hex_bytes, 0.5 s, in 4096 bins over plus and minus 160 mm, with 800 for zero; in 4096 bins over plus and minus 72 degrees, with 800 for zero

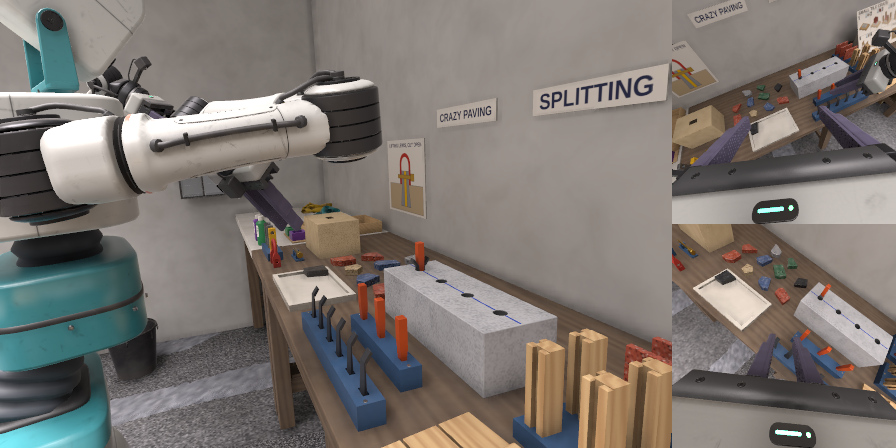R -104 141 783, 46 76 46, 76 -8 -64, 32. L -314 -34 982, 81 59 3, 0 5 -100, 128. Base. Camera 399, -1 19 98, 100 7 0

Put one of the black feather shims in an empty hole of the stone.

64D787E1461484DABFBF3800800800800800800000800800800
